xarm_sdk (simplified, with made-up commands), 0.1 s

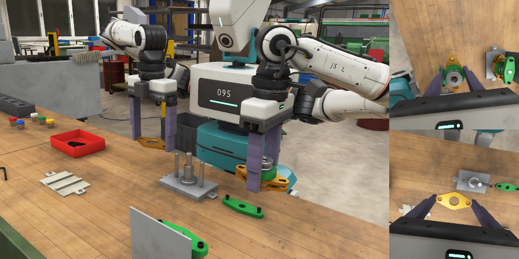R 408 -49 135, 0 -1 -100, 0 100 -1, 111. L 422 271 138, 0 0 -100, 100 0 0, 58. Base. Camera 934 496 418, -75 -58 -32, -62 79 2
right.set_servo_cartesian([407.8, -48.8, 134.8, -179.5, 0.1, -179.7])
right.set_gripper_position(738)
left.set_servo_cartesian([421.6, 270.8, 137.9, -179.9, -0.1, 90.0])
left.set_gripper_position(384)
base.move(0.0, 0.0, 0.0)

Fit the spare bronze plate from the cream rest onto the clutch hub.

right.set_servo_cartesian([374.1, -7.9, 136.0, -179.8, 0.0, -179.7])
right.set_gripper_position(672)
left.set_servo_cartesian([421.1, 270.6, 140.7, -180.1, -0.1, 90.0])
left.set_gripper_position(316)
